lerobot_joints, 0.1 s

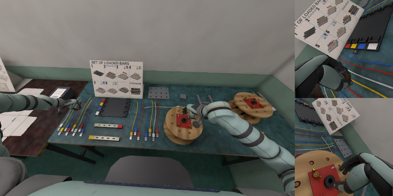R joints 15 52 -26 134 64 -94 63, 372 -203 173, 0 0 -100, 94 34 0, 26, tips 13 20 104, 20 59 105, 6 58 105. L joints 66 73 -124 60 15 33 66, 460 535 60, 1 1 -100, -91 42 0, 6, tips 13 -30 104, 20 -47 105, 5 -50 105. Torso joints 382. Base. Head 3 49. Camera 80 5 660, 65 3 -76, 5 -100 0
{"right_j1.pos": 15.4, "right_j2.pos": 52.0, "right_j3.pos": -25.8, "right_j4.pos": 134.2, "right_j5.pos": 64.0, "right_j6.pos": -93.6, "right_j7.pos": 63.1, "right_grip.pos": 32, "right_thumb_x.pos": 13.0, "right_thumb_y.pos": 20.0, "right_thumb_z.pos": 104.5, "right_index_x.pos": 19.9, "right_index_y.pos": 58.6, "right_index_z.pos": 105.0, "right_middle_x.pos": 5.7, "right_middle_y.pos": 58.3, "right_middle_z.pos": 104.9, "left_j1.pos": 66.4, "left_j2.pos": 73.2, "left_j3.pos": -124.5, "left_j4.pos": 60.2, "left_j5.pos": 15.2, "left_j6.pos": 33.4, "left_j7.pos": 66.0, "left_grip.pos": 7, "left_thumb_x.pos": 13.2, "left_thumb_y.pos": -30.0, "left_thumb_z.pos": 104.4, "left_index_x.pos": 19.7, "left_index_y.pos": -46.8, "left_index_z.pos": 105.3, "left_middle_x.pos": 5.3, "left_middle_y.pos": -49.7, "left_middle_z.pos": 105.5, "t1.pos": 381.6, "forward.pos": 0.0, "left.pos": 0.0, "turn_left.pos": 0.0, "pan.pos": 3.0, "tilt.pos": 48.6}

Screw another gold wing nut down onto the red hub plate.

{"right_j1.pos": 15.4, "right_j2.pos": 52.0, "right_j3.pos": -25.8, "right_j4.pos": 134.1, "right_j5.pos": 64.1, "right_j6.pos": -93.6, "right_j7.pos": 63.0, "right_grip.pos": 32, "right_thumb_x.pos": 13.7, "right_thumb_y.pos": 19.7, "right_thumb_z.pos": 104.4, "right_index_x.pos": 19.9, "right_index_y.pos": 58.6, "right_index_z.pos": 105.0, "right_middle_x.pos": 5.7, "right_middle_y.pos": 58.2, "right_middle_z.pos": 104.9, "left_j1.pos": 72.5, "left_j2.pos": 78.5, "left_j3.pos": -126.7, "left_j4.pos": 71.7, "left_j5.pos": 22.8, "left_j6.pos": 16.4, "left_j7.pos": 78.5, "left_grip.pos": 0, "left_thumb_x.pos": 13.3, "left_thumb_y.pos": -39.2, "left_thumb_z.pos": 101.7, "left_index_x.pos": 18.8, "left_index_y.pos": -42.9, "left_index_z.pos": 104.1, "left_middle_x.pos": 5.2, "left_middle_y.pos": -43.6, "left_middle_z.pos": 103.4, "t1.pos": 381.6, "forward.pos": -0.1, "left.pos": 0.1, "turn_left.pos": 0.0, "pan.pos": 2.9, "tilt.pos": 48.6}
